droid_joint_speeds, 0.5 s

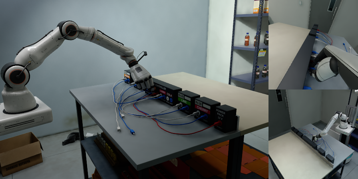R joints 1 50 70 -66 72 119, 805 -165 51, 38 -8 -92, -32 -95 -4, 0, tips 18 56 175, 22 84 178, 10 64 90, -14 61 79, -31 60 72. Torso joints 527. Base. Camera -145 -1286 492, 56 78 -28, 80 -60 -4

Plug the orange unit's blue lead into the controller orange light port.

[0.00, -0.05, 0.08, 0.00, -0.03, 0.03, 1.00, -0.011, -0.031, 0.010, -0.006, 0.039, 0.013, 0.000, 0.000, 0.000, 0.000, 0.000, 0.000, 0.000, 0.000, 0.000, 0.000, 0.001, 0.000, 0.001]
